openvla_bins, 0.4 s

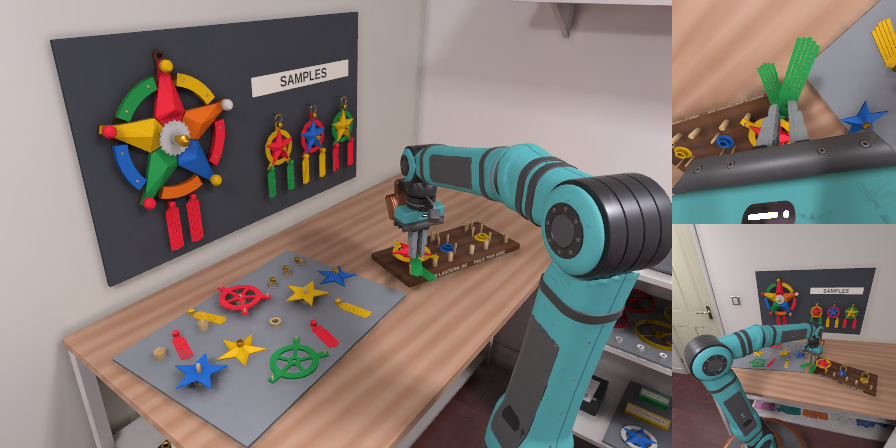R 195 67 1243, 0 90 44, -90 19 -39, 13. Camera 708, -1 -90 -44

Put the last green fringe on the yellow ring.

143 121 143 128 76 102 21
